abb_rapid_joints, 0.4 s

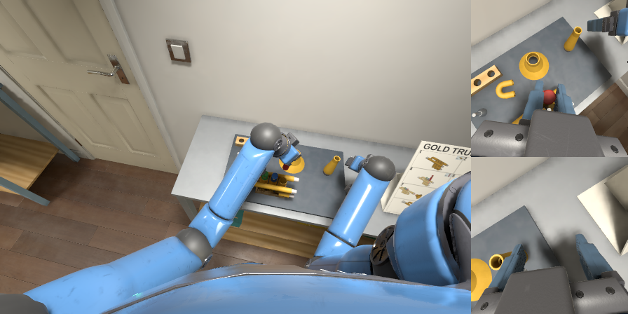R joints 44 -2 115 0 -78 0, 413 -532 129, 42 -40 -82, -69 -72 0, 80. L joints -48 26 97 11 -87 -17, 454 -260 234, 24 -55 -80, -93 -38 -1, 21. Torso joints 719. Base. Camera 99 -12 831, 53 -9 -84, -16 -99 0
T_ROB_R: MoveAbsJ [43.6,-1.9,115.4,0.1,-78.3,0.2], vmax, fine, tool0;
T_ROB_R: g_MoveTo 80.0;
T_ROB_L: MoveAbsJ [-47.6,25.6,97.1,11.5,-87.3,-17.3], vmax, fine, tool0;
T_ROB_L: g_MoveTo 20.7;
Set_torso [719.3];
Set_base [0.0,0.0,0.0];

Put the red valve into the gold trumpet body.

T_ROB_R: MoveAbsJ [43.6,-1.9,115.2,0.1,-78.2,0.2], vmax, fine, tool0;
T_ROB_L: MoveAbsJ [-49.1,21.0,103.0,11.8,-90.5,-17.0], vmax, fine, tool0;
T_ROB_L: g_MoveTo 14.8;
